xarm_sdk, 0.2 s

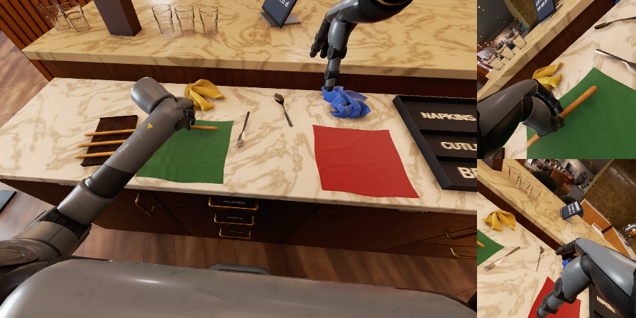R 504 -136 317, 0 0 -100, 100 0 0, 96, tips 17 -13 122, 29 106 123, 6 107 125, -18 107 121. L 583 219 43, 1 1 -100, -100 8 -1, 6, tips 17 -35 123, 24 -58 125, 6 -57 124, -13 -53 121. Base. Head 5 56. Camera 121 6 529, 56 5 -83, 8 -100 0
right.set_servo_cartesian([504.3, -135.9, 316.6, -180.0, 0.0, 90.0])
right.set_gripper_position(850)
right.move_thumb(16.8, -12.7, 121.9)
right.move_index(29.1, 106.0, 123.5)
right.move_middle(5.6, 107.0, 124.6)
right.move_ring(-18.0, 106.8, 121.1)
left.set_servo_cartesian([582.7, 218.6, 43.4, -179.7, 0.4, -94.4])
left.set_gripper_position(54)
left.move_thumb(17.3, -34.9, 123.0)
left.move_index(24.5, -58.0, 124.8)
left.move_middle(5.6, -57.1, 124.3)
left.move_ring(-13.1, -53.4, 121.1)
base.move(0.0, 0.0, 0.0)
head.move(4.7, 55.8)

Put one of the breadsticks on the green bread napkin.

right.set_servo_cartesian([504.2, -135.6, 316.7, -180.0, 0.0, 90.0])
left.set_servo_cartesian([581.8, 212.8, 41.3, -179.5, 0.0, -94.7])
left.set_gripper_position(0)
left.move_thumb(17.9, -40.5, 122.0)
left.move_index(24.5, -54.3, 122.7)
left.move_middle(5.6, -55.8, 123.4)
left.move_ring(-13.2, -52.0, 120.5)
base.move(-0.1, 0.0, 0.0)
